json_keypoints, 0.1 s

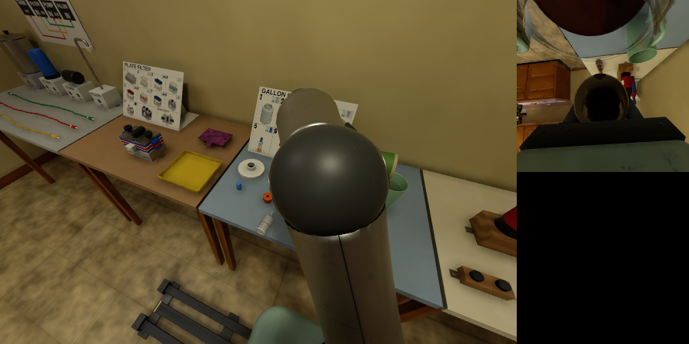R 465 76 284, -5 -84 -54, 100 -6 -1, 59. Base. Camera 7 181 649, 64 27 -72, 39 -92 0
{"arm": {"points": [471.1, 177.2, 348.7, 425.4, 78.8, 284.0, 504.1, 74.1, 283.6]}, "base": [0.0, 0.0, 0.000]}

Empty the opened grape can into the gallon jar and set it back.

{"arm": {"points": [468.0, 151.0, 357.5, 427.5, 66.8, 274.4, 497.6, 62.0, 274.8]}}
